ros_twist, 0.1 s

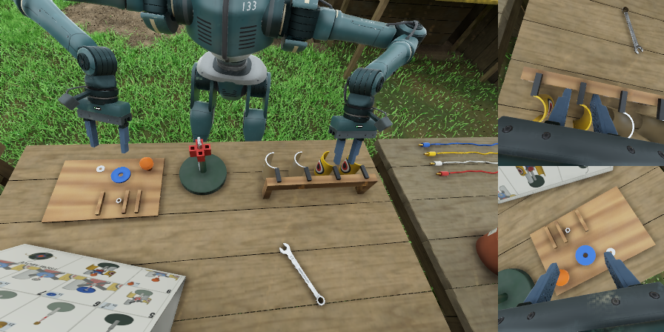R 477 -264 933, 47 -4 -88, -9 -100 -1, 74. L 434 382 947, 47 8 -88, 18 -98 0, 32. Base. Camera 833 96 1462, -55 3 -84, -9 99 10

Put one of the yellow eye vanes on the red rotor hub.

right_twist: {linear: {x: 0.000, y: 0.000, z: 0.000}, angular: {x: 0.00, y: 0.00, z: 0.00}}
right_gripper: {position: 0.074}
left_twist: {linear: {x: 0.000, y: 0.000, z: 0.000}, angular: {x: 0.00, y: 0.00, z: 0.00}}
left_gripper: {position: 0.032}
cmd_vel: {linear: {x: 0.000, y: 0.000}, angular: {z: 0.00}}
